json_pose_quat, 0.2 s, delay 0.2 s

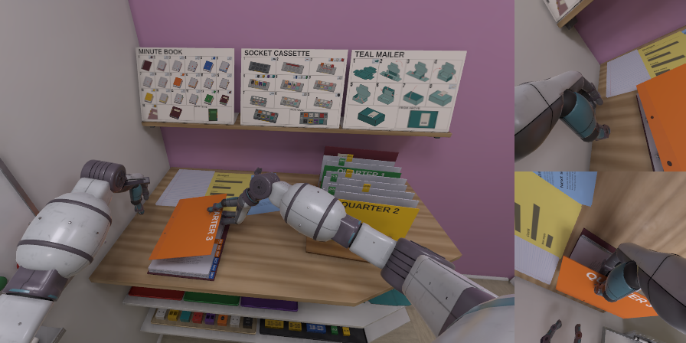R 772 -166 123, 53 83 -17, -13 -12 -98, 0, tips 22 50 152, 34 67 154, 11 67 154. L 896 64 157, 6 -2 -100, -98 20 -6, 52, tips 21 -22 153, 30 -94 154, 6 -94 154. Base. Head -26 34. Camera 125 -39 735, 75 -36 -56, -44 -90 0
{"right": {"position": [0.772, -0.166, 0.123], "rotation": [0.623, -0.730, 0.230, -0.165], "gripper": 0.000, "thumb": [0.022, 0.050, 0.152], "index": [0.034, 0.067, 0.154], "middle": [0.011, 0.067, 0.154]}, "left": {"position": [0.896, 0.064, 0.157], "rotation": [0.016, -0.634, 0.773, -0.024], "gripper": 0.052, "thumb": [0.021, -0.022, 0.153], "index": [0.030, -0.094, 0.154], "middle": [0.006, -0.094, 0.154]}, "base": [0.000, 0.000, 0.000], "head": [-0.452, 0.593]}

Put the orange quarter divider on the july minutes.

{"right": {"position": [0.780, -0.155, 0.101], "rotation": [0.620, -0.725, 0.241, -0.181], "thumb": [0.026, 0.071, 0.144], "index": [0.031, 0.056, 0.150], "middle": [0.008, 0.054, 0.147]}, "left": {"rotation": [0.016, -0.633, 0.774, -0.024]}}
